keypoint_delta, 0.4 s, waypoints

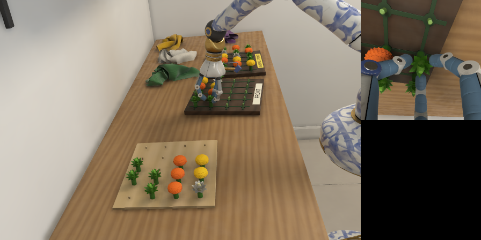R 45 603 1346, -15 99 0, -52 -7 -85, 30, tips 0 -23 146, 19 12 146, -20 12 146. Base. Camera 663, -5 45 89, 99 11 0

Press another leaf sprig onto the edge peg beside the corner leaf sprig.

R500497500502500502498499494t500498500i501501500m499501500 B500500500
